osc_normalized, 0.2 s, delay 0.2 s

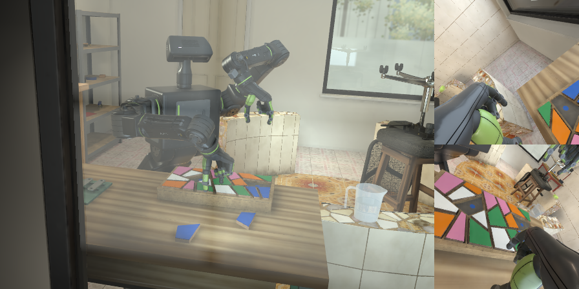R 537 -190 93, 0 0 -100, -37 93 0, 47, tips 14 4 124, 15 89 126, 6 44 74, -10 41 65, -21 40 59. L 416 80 244, 1 1 -100, -74 -67 -1, 40, tips 15 -9 124, 15 -84 125, 6 -43 74, -10 -40 66, -21 -40 59. Base. Camera 1501 -879 559, -78 56 -28, 57 82 5

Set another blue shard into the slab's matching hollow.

[0.150, -0.257, -0.069, -0.005, -0.001, -0.493, 0.02, 0.000, 0.000, 0.000, 0.000, 0.000, 0.000, 0.000, 0.000, 0.000, 0.000, 0.000, 0.000, 0.000, 0.000, 0.000, 0.000, 0.000, 0.000, 0.000, 0.000, 0.000, 0.15, 0.000, 0.000, 0.000, 0.000, 0.000, 0.000, 0.000, 0.000, 0.000, 0.000, 0.000, 0.000, 0.000, 0.000, 0.000, 0.000, 0.000, 0.000]
